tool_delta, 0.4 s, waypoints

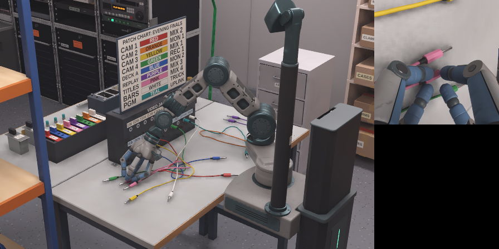R -224 1139 1924, -51 81 -30, -85 -42 31, 21, tips 0 -20 157, 21 0 157, 0 20 157, -20 0 157. Base. Camera 2016, 0 43 90, 100 0 0

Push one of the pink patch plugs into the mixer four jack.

R498500502500500500490t500506498i492500497m500492497r508500497 B500500500
